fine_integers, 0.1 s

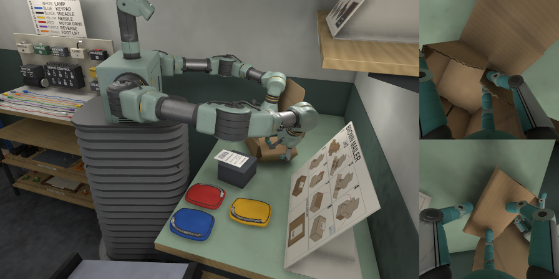R 591 -113 94, -8 57 -82, -11 81 58, 66, tips 0 -41 143, 35 21 143, -36 20 143. L 573 121 46, -15 -3 -99, 26 96 -7, 69, tips 0 3 145, 99 -56 126, -5 -9 147. Base. Camera 304 -1028 645, 1 87 -49, 100 -1 1
59106,-11256,9445,2052,-29463,-9317,6565,0,-4051,14263,3531,2076,14277,-3562,2030,14265,57347,12058,4584,-4025,-29730,742,6907,0,345,14498,9864,-5636,12620,-515,-921,14654,0,0,0

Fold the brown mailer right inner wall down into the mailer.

59020,-10128,8808,2002,-28638,-11384,6534,0,-4049,14267,3522,2073,14284,-3564,2020,14286,57505,12189,3639,-4054,-29948,500,5405,0,-738,13868,9211,-5346,13263,55,337,14143,3,10,0
